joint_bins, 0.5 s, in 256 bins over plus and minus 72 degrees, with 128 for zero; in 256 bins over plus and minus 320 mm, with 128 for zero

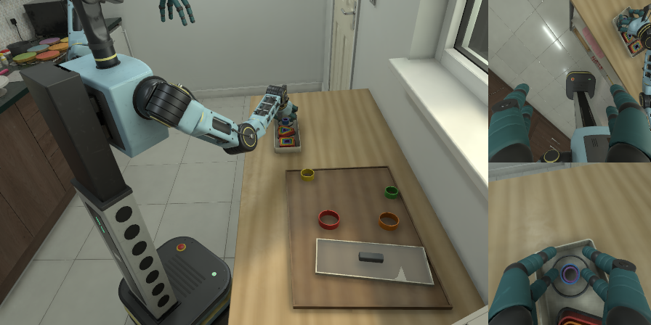R joints 39 11 -26 64 29 -57 82, 685 -135 37, 58 26 -77, 41 -91 0, 36, tips 19 -26 131, 19 26 131, -19 26 131, -19 -25 131. L joints 155 26 -129 80 -36 101 -52, 437 168 477, 0 0 -100, 0 -100 0, 112, tips 19 66 131, 19 -66 131, -19 -66 131, -19 66 131. Torso joints 686. Base. Camera -335 -932 775, 54 59 -60, 68 -73 -10

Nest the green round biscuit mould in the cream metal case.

122 142 133 153 130 112 139 82 128 128 128 128 128 128 128 128 128 128 128 128 128 128 128 128 128 128 128 255 128 128 128 128 128 128 128 128 128 128 128 128 128 128 128 128
